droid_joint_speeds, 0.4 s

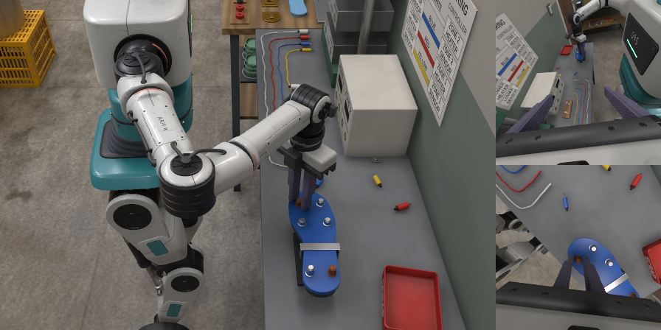R joints 92 77 -93 122 -90 89 7, 366 -340 96, 0 0 -100, 61 -79 0, 25. L joints 54 64 -4 127 -55 92 -17, 318 175 362, 18 -73 -66, -98 -14 -11, 128. Torso joints 384. Base. Camera 185 -1132 956, 6 73 -69, 100 -8 0

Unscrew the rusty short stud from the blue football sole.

[-0.07, -0.01, 0.04, 0.01, -0.04, 0.00, 2.11, 0.81, -0.07, 0.01, 0.04, 0.02, -0.01, -0.01, -0.02, 0.00, 0.010, 0.000, 0.000, 0.000]
